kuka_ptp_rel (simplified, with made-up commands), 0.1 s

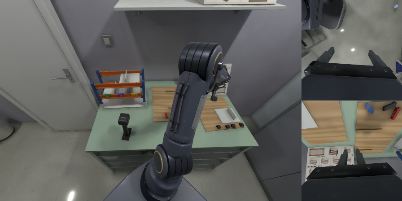R joints 30 15 -62 97 44 46 -73, 188 -673 197, 32 -26 -91, 64 77 0, 26. L joints 43 -29 -22 123 -21 67 -39, 90 441 252, 0 0 -100, -34 94 0, 110. Torso joints 414. Base. Head -45 48. Camera 26 -56 743, 47 -47 -75, -71 -71 0

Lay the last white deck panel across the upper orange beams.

R: PTP_REL {A1 6.44, A2 2.90, A3 1.88, A4 -3.00, A5 3.07, A6 3.44, A7 -3.49}
